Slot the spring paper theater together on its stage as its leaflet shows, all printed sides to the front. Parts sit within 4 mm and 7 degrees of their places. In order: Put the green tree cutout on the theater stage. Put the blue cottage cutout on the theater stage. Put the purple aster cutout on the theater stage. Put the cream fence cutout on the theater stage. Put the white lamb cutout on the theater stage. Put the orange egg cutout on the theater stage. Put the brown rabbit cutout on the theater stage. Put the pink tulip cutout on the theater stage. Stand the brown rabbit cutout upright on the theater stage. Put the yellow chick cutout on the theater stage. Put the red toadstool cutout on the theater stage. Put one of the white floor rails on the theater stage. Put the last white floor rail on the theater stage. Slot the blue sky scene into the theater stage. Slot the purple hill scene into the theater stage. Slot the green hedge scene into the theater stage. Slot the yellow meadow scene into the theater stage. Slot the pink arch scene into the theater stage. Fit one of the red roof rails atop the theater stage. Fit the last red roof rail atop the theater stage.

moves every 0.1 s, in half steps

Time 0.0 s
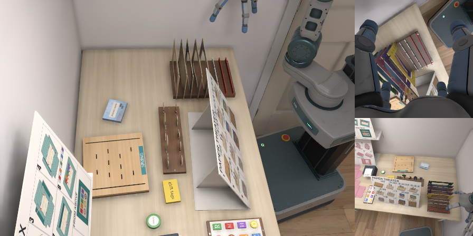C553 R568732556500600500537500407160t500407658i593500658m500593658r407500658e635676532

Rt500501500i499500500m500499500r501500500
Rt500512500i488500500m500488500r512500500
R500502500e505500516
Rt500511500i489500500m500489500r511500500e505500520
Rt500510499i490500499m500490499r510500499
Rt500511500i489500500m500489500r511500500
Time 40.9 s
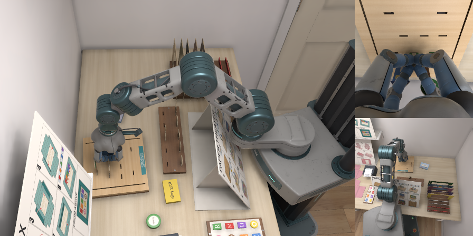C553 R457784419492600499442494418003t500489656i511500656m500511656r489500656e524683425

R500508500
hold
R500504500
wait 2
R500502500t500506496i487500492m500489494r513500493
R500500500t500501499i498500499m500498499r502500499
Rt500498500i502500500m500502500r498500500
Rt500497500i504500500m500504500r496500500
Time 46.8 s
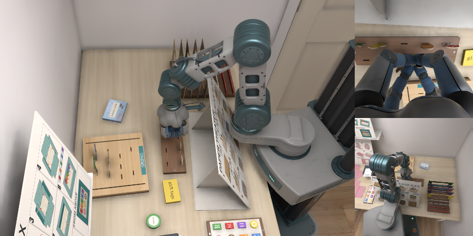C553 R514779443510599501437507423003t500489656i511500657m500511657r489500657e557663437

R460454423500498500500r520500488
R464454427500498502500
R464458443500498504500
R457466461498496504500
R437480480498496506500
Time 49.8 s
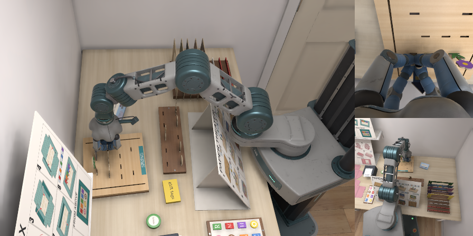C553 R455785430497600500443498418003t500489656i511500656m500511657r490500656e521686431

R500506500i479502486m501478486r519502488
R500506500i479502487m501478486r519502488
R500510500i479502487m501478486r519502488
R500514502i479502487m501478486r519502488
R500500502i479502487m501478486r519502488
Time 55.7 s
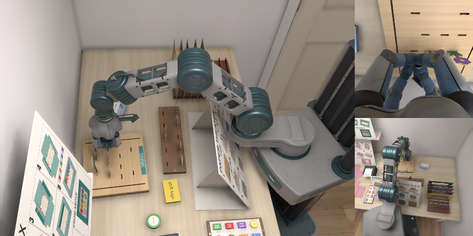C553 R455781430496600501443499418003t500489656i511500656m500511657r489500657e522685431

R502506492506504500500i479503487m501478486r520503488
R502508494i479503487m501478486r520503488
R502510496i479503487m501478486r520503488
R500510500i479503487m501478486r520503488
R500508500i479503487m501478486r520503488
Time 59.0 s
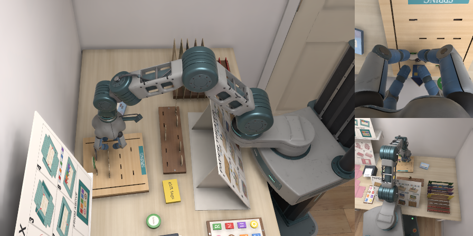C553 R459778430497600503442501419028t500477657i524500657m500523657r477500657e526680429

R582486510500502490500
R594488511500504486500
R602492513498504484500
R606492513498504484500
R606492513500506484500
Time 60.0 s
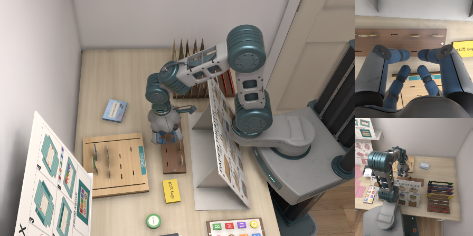C553 R510774435516599502438512422028t500477657i524500657m500523657r477500657e554663433

R536514505
R518520501
R506514500
hold
R500500500
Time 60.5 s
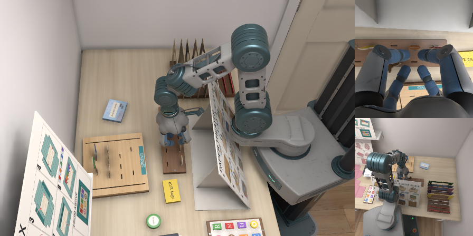C553 R515777436517598502438512422028t500477657i524500657m500523657r477500657e556663433

hold
R502504500
R516516502
R526528501
R522530501
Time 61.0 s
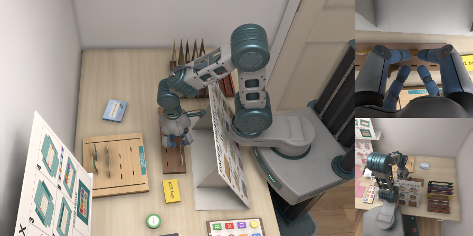C553 R518780436517598502438512422028t500477657i524500657m500523657r477500657e555663433

R512528502
R506526502
R504522500t500504500i496500500m500496500r504500500
R502516500
R500510500t500504500i496500500r505500500
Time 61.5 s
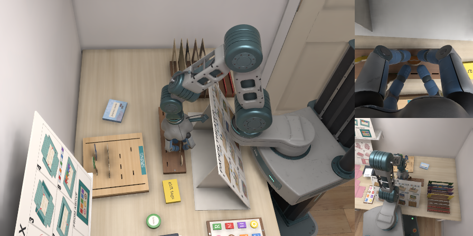C553 R520787436517598502438512422023t500479657i521500657m500521657r479500657e551664433

Rt500505500i496500500m500496500r505500500
Ri496500500m500496500r505500500
Rt500505500i496500500m500496500r505500500
Rt500505500i496500500m500496500r505500500
Rt500505500i496500500m500496500r505500500
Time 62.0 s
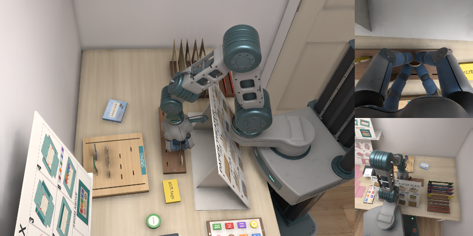C553 R520787436517598502438512422011t500486657i516500657m500516657r486500658e551665433

Rt500499500i496500500m500496500r499500500
Ri495500500m500496500r499500499
Rt500504498i497500498m500497498r506500497
Rt500511495i489500493m500489493r515500493
Rt500516492i481500488m500481488r522500488
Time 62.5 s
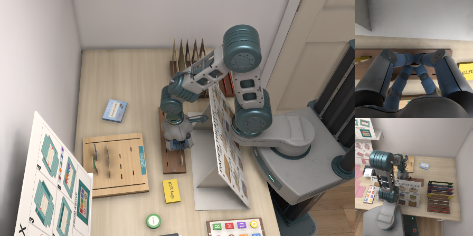C553 R520787436517598502438512422006t500488657i513500657m500513656r488500657e551665433

R500498500t500515492i479500487m500479487r523500487
R500488500
R498476498
R486472492
R470476483m500481489
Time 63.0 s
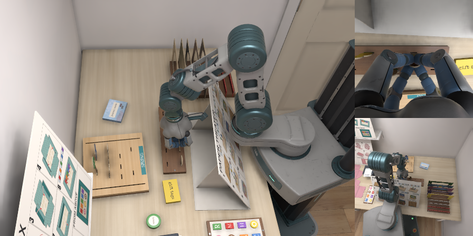C553 R518783435517599502438512422004t500489657i512500656m500512656r489500657e554664433

R451482471500500500500
R437484462500498502500
R425486454498496506500
R417488448498496508500
R414490446498496508500
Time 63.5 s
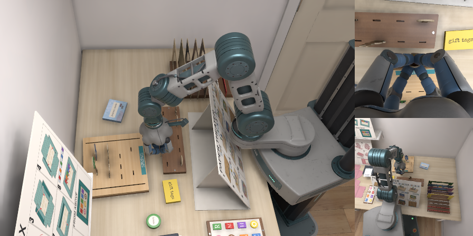C553 R499779424513599502440509421004t500489657i512500656m500512656r489500657e546667428

R414490444498496508500
R414490446498496508500t500514492i481501488r522501486
R416490446500496508500
R423494450500496506500
R431498456498496506500
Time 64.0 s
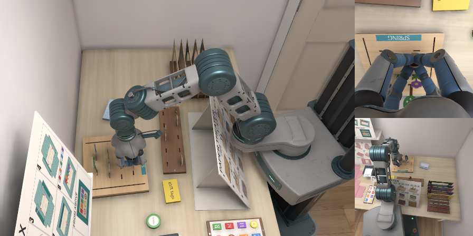C553 R477776410508600502442506419004t500489657i512500656m500512656r489500657e534674420

R443502466
R457506475i481501489m501482489r523501486
R476514485i482501489m501482489r523501486
R490520492i482501489m501482489r523501486
R498514498i482501489m501482489r523501485
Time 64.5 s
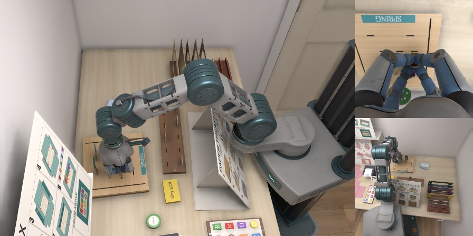C553 R469779405507600501443505418004t500489657i512500656m500512656r489500657e527681417

Ri482501489m501482489r523501485
Ri482501489m502482489r523501485
Ri482501489m502482489r523501485
R500500500502502500500i482501489m502482489r523501485
R500502500506504502500i482502489m502482489r523502485
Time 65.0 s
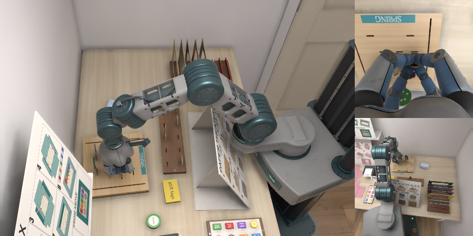C553 R469780405507600501442505419004t500489657i512500656m500512656r489500657e527681417

R500506498510506502500i482502489m502482489r523502485
R500508498508504502500i482502489m502482489r523502485
R500510498i482502489m502482489r523502485
R500508500i482502490m502482490r523502485
R500508500i482502490m502482490r523502485
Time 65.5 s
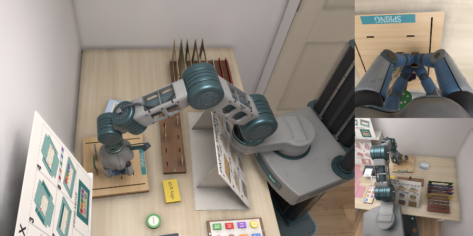C553 R469782405506600506440508421004t500489657i512500656m500512656r489500657e527681414

R500506500i482502490m502482490r523502485
R500506500t501515492i482502489m502482489r523502485
R500506500t501515492i482502489m502482489r524502485
R500506500t501515492i482502489m502482489r524502484
R500508500i482502489m503482489r524502484
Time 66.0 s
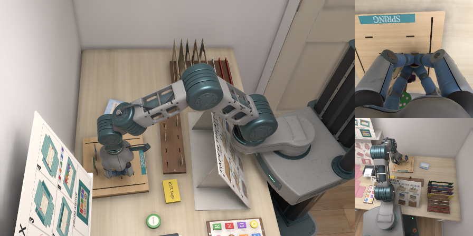C553 R469783405506600506440508420004t500489657i512500656m500512656r489500657e526682414

R500514500i482502489m503482489r524502484
R500500500t501514492i483502490m503482490r524502485
Rt501514492i483502491m503483490r523502485
Rt501514492i483502490m503482490r524502485
Ri483502489m503482489r524502484
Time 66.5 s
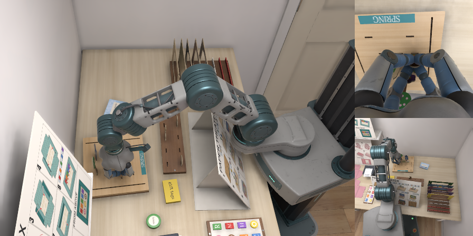C553 R469783405506600506440508420004t500489657i512500656m500512656r489500657e526682414

Ri482503489m503482489r524502484
Ri482503489m503482489r524502484
Rt501514492i483503490m503482489r524502484
R500498500t501514492i483503490m503482489r524502484
R500494500t501514492i483503490m503482489r524503484
R500494500t501514492i483503490m503482489r524503484
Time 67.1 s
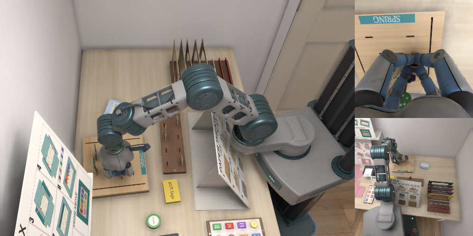C553 R469783405506600506440508420004t500489657i512500656m500512656r489500657e526682414

Rt501514492i483503490m503482489r524503484
Rt501514492i483503490m503482489r524503484
R500504500t501514492i483503490m503482489r524503484
Rt501514492i483503490m503482489r524503484
R500504500t501514492i483503490m503482489r524503484
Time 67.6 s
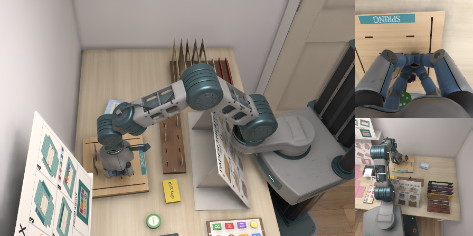C553 R469783405506600506440508420004t500489657i512500656m500512656r489500657e526682414

R500506500t501514492i483503490m503482489r524503484
R500508500t501514492i483503490m503482489r524503484
R500510500t501514492i483503490m503482489r524503484
R500514500t501514492i483503490m503482489r524503484
R500500500t501514492i484503491m503483490r524503485
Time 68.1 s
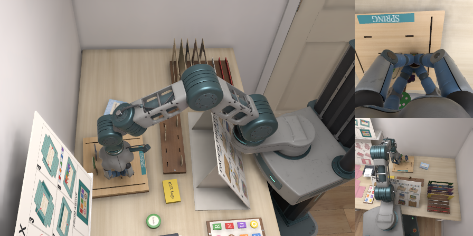C553 R469783405505600506440508420003t500489657i512500656m500511656r489500657e526682414

Rt501514492i484503491m503483490r524503484
Rt501514492i483503490m504482489r524503484
Rt501514492i482503490m504482489r524503484
Rt501514492i483503490m504482489r524503484
Rt501514492i483503490m504482489r524503484
R500498500t501514492i483503490m504482489r524503484
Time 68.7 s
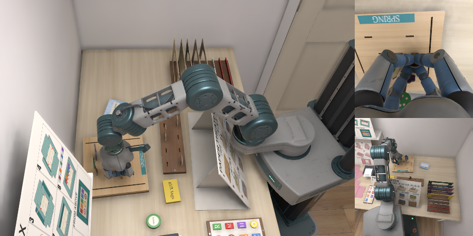C553 R469783405506600506440508420004t500489657i512500656m500511656r489500657e526682414

R500494500t501514492i483503490m504482489r524503484
R500494500t501514492i483503490m504482489r524503484
R502496500498498502500t501514492i483503490m504482489r524503484
R502500500498498504500t501514492i483503490m504482489r524503484
R502504502t501514492i483503490m504482489r524503484
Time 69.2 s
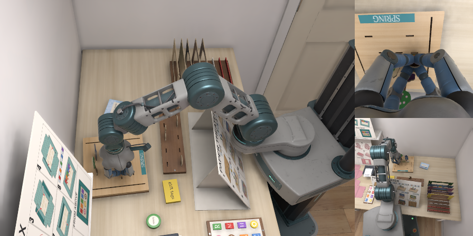C553 R469782405505600505441507420004t500489657i512500656m500511656r489500657e527681414

Rt501514492i483503490m504482489r524503484
R500504500t501514492i483504490m504482489r524503484
R500506500t501514492i483504490m504482489r524503484
R500506500t501514492i483504490m504482489r524503484
R500508500t501514492i483504491m504483490r524503484
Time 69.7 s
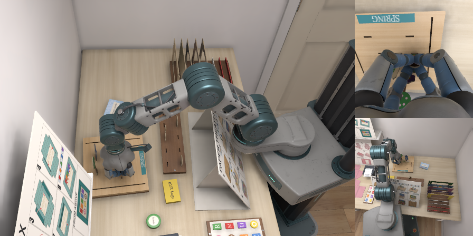C553 R469784405504600505441506420004t500489657i512500656m500511656r489500657e527681414

R500512500t501514492i483504490m504483490r524503484
R500510500t501514492i483504490m504482489r524503484
R500510500t501514492i483504490m504482489r524503484
R500508500t501514492i484504491m504482490r524504484
Rt501514492i485504492m504484491r524504484
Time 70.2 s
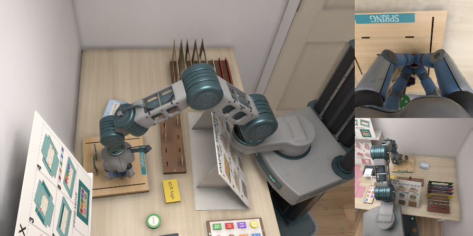C553 R469786405504600505440506420004t500489657i511500656m500511656r489500657e526682414

R500500500t501514492i485504492m504484491r524504484
Rt501514492i485504492m504483490r524504484
Rt501514492i483504490m504482489r524504484
Rt501514492i483504490m504482489r524504484
Rt501514492i483504490m504482489r524504484
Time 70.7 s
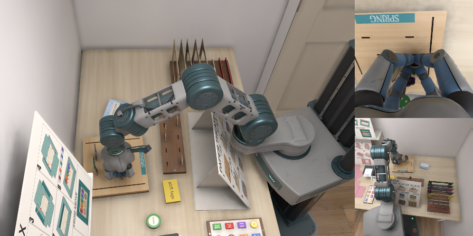C553 R469786405504600505441506420004t500489657i512500656m500511656r489500657e526682414

Rt501514492i484504491m505482490r524504484
R500502500t501514492i484504491m505482489r524504483
Rt501514492i484504491m505482490r524504484
R500504500t501514492i484504491m505482490r524504484
Rt501514492i484504491m505482489r524504484
Rt501514492i485504491m505483490r524504484
Rt501514492i485504491m505483490r524504484
Rt501514492i485504492m505483490r524504484
Rt501514492i485504492m505483490r524504484
Rt501514492i485504492m505483490r524504484
Rt501508496i491503496m503490495r514502492
R500502500t500501500i499500500m500499500r501500500
R500500500t500498500i502500500m500502500r498500500
Rt500496500i504500500m500504500r496500500
Rt500494499i506500499m500506499r494500499
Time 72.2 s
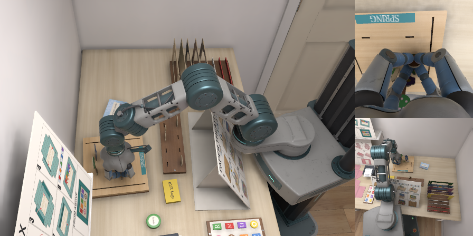C553 R469785405504600505440507420009t500486657i514500657m500514657r486500657e526682414

Rt500494500i507500500m500507500r494500500
Rt500495500m500505500r495500500
Rt500498501i502500501m500502501r498500501
hold
hold
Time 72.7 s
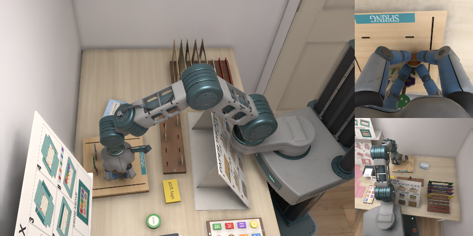C553 R469786405504600505441507420021t500480657i520500657m500520657r480500658e526682414

R500482500t500498500i501500500m500502500r498500500
R502466500
R504456504
R510458514i501500500
R523468531
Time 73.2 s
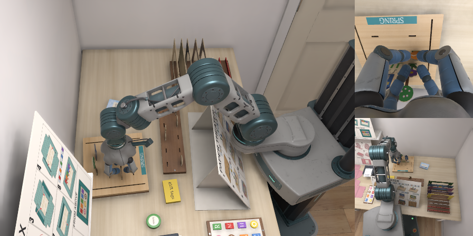C553 R470777407504600505441506420025t500478657i521500657m500522657r478500658e530678415

R537480549
R550486567498502500500
R558486576496504502500
R564488582496504502500
R566490584496504502500
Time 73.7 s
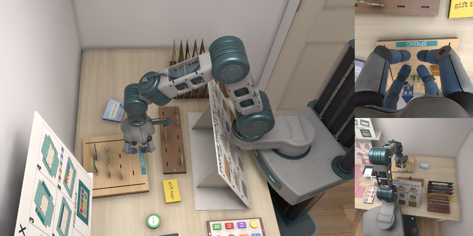C553 R483773423502600503439504421025t500478657i521500657m500522657r478500658e542668426

R564490584496502502500
R564490584496502502500
R560492578498502500500
R556496570498502500500
R548500559
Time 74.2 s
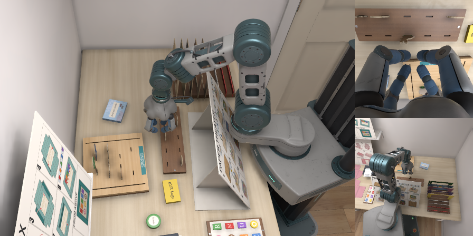C553 R501771446499600500437499422025t500478657i521500657m500522657r478500658e558663437

R539502545
R525512527
R512520514
R504516506
hold
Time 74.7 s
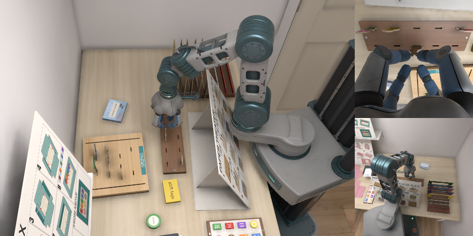C553 R506774451500600500437500422025t500478657i521500657m500522657r478500658e560662441

hold
hold
R500514500
R500530500
R500540500
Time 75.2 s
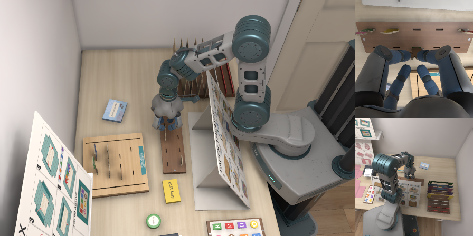C553 R506778451500600500437500422025t500478657i521500657m500522657r478500658e558663441

R498540500
R500538500
R500534500t500505500i495500500m500496500r505500500
R500526500
R500516500t500505500i495500500m500496500r505500500
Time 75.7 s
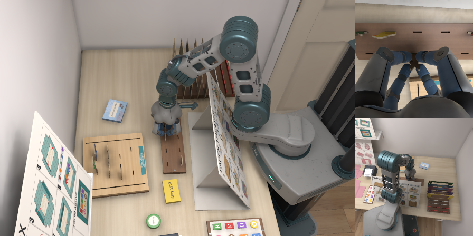C553 R506787451500600500437500422018t500482658i518500657m500519657r482500658e550665443

R502508500t500505500i495500500m500496500r506500500
Rt500505500i495500500m500496500r506500500
R500500500t500505500i495500500m500496500r506500500
Rt500501500i495500500m500495500r501500500
R500496500t500501500i499500500m500499500r502500499
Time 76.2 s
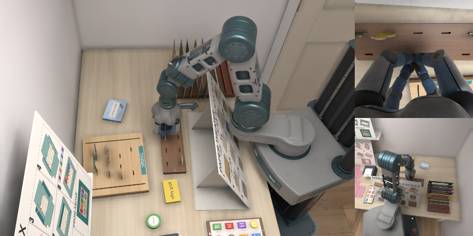C553 R506788451500600500437500422009t500486658i513500658m500515658r486500659e549665443

R500486500t500507496i491500495m500492496r511500494
R498474498t500513493i483500490m500484491r520500489
R486470488t500516490i477500485m500478486r524500485
R471472475t500514492i479500487m500480488
R453478457
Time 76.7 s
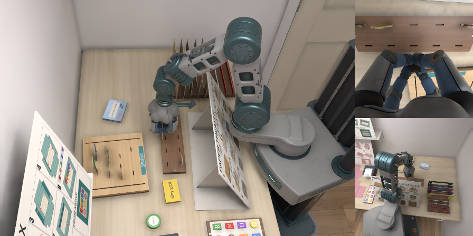C553 R502781448500600500437500422003t500489656i510500656m500511656r489500657e552664441

R440482444500498498500i481500488m500483489
R430484436500494498500
R422486432500494500500
R420488430500494502500
R422490428500494502500i482499489m500485491
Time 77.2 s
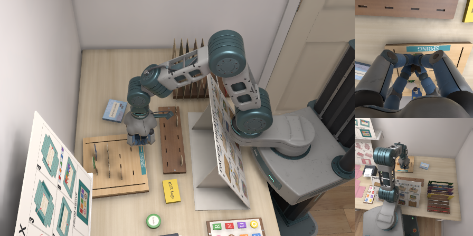C553 R482777430500600500441500420002t500489656i509500656m500510655r489500657e541669432

R428492434500494502500
R434496442
R447500451i484499490m499485491r522499486
R459506463
R475516479
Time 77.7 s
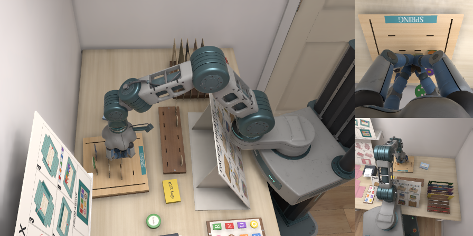C553 R468777417500600500442500418001t500489656i508500655m500509655r489500657e531676424

R490522492i485499490m499486492r522499486
Ri485499490m499487492r522499486
R500504500i485498490m499487492r522498486
Ri485498491m498487492r522498486
Ri486498492m498487493r522498486
